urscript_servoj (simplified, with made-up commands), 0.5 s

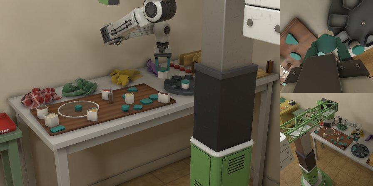R joints -18 65 95 95 -65 -89 -51, 692 -256 125, -1 1 -100, -46 -89 0, 54. Torso joints 577. Base. Camera -1069 922 810, 80 -47 -37, -51 -86 -3
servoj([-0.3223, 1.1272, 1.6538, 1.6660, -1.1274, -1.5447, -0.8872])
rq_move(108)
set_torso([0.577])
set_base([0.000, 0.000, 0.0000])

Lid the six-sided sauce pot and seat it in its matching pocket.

servoj([0.0294, 1.1358, 1.5270, 1.2543, -1.1450, -1.4787, -0.8199])
rq_move(137)
set_torso([0.576])
